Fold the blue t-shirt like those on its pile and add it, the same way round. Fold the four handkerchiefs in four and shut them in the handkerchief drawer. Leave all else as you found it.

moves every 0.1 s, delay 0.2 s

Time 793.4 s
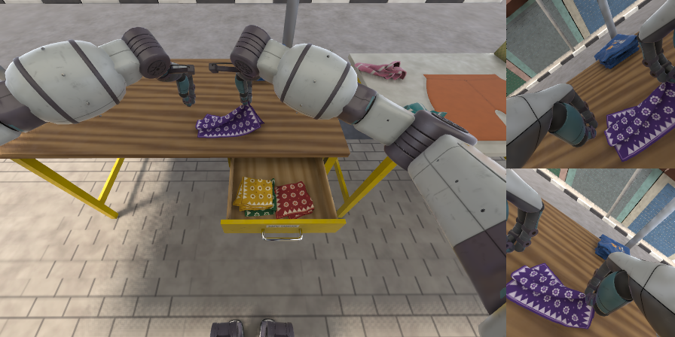C556 R497613407500600499496501600000t522556650i529568653m506569653e597580324 L445615406500600500499500400000t520448652i531434655m506437654e363562296 E500556

hold
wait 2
Li500502500
hold
hold
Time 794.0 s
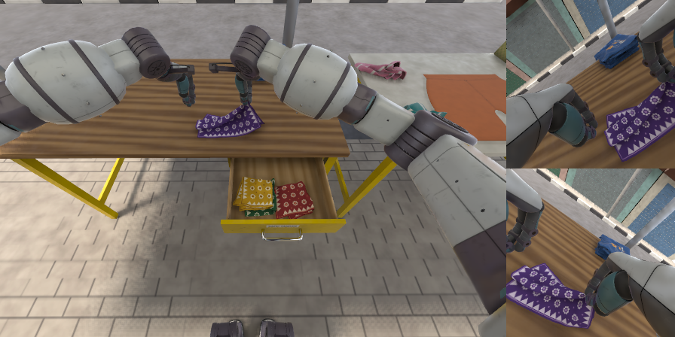C556 R497613407500600499496501600000t522556650i529568653m506569653e597580324 L445615406500600500499500400000t520448652i531434655m506437654e363562296 E500556

Li499503499
hold
hold
Li500502499
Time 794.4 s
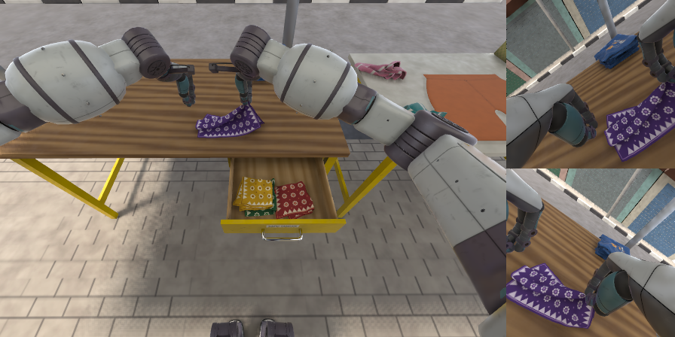C556 R497613407500600499496501600000t522556650i529568653m506569653e597580324 L445615406500600500499500400000t520449652i530435655m506437654e363562296 E500556

hold
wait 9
L497501499503506499500
L494502498505512498500t501502500i500498500m500496500
L492502498506516497500t500510501i500488502m500488502
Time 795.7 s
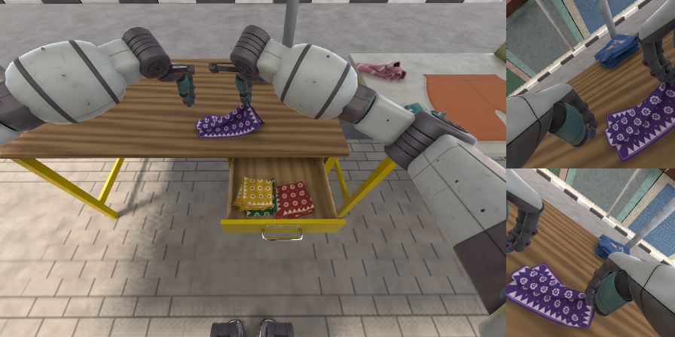C556 R497613407500600499496501600000t522556650i529568653m506569653e597580324 L445615406500600500498500400000t520448652i531435655m506437654e363562296 E500556

L492502499506516497500t500517501i501485501m500487500
L492503499505516497500i500485500m500486500
L493503498505516497500i499493499
L493502499506516497500
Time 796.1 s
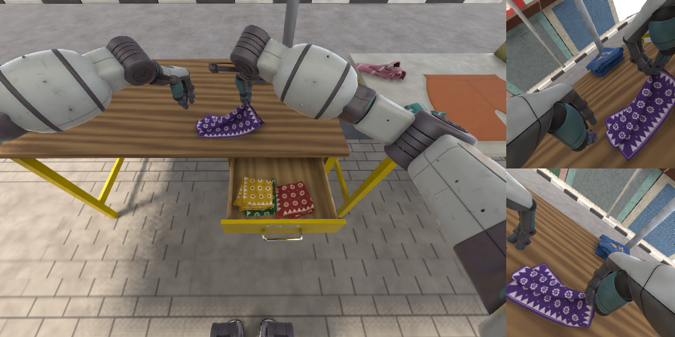C556 R497613407500600499496501600000t522556650i529568653m506569653e597580324 L442616406504600508477509403016t521460653i531423656m505425654e358562290 E500556

L492503499506515497500t501501500i499501499
L492503498506515497500t501500500
L492503498505516496500e492495490
L492503499505516496500
